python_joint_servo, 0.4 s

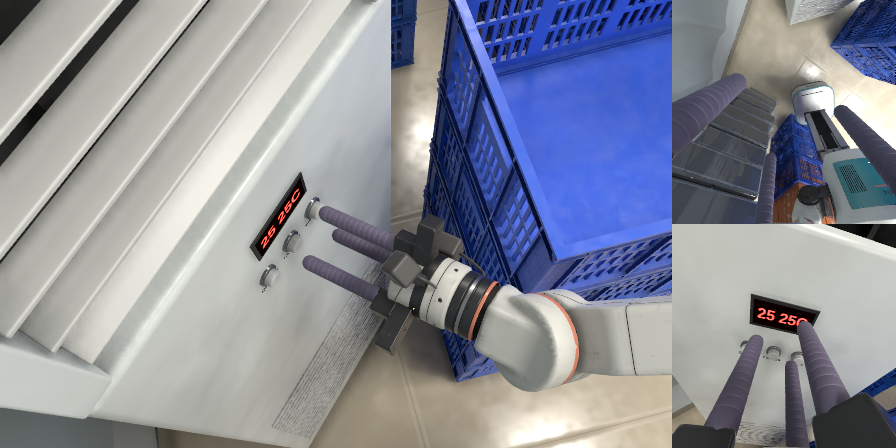R joints 153 13 24 98 -133 -35 76, 831 -148 1364, 98 2 -18, 17 -49 86, 49. L joints 158 16 23 71 15 -115 54, 613 241 1384, 0 0 -100, 0 -100 0, 116. Torso joints 792. Camera 660 15 2007, 25 -26 -93, -85 -52 -8
right.servo_j([2.672, 0.222, 0.411, 1.711, -2.329, -0.615, 1.321])
right.gripper.move(0.049)
left.servo_j([2.763, 0.287, 0.409, 1.240, 0.264, -2.002, 0.936])
left.gripper.move(0.116)
torso.move(0.792)

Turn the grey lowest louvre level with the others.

right.servo_j([2.744, 0.285, 0.499, 1.669, -2.223, -0.638, 1.428])
right.gripper.move(0.054)
left.servo_j([2.761, 0.286, 0.409, 1.237, 0.263, -2.002, 0.935])
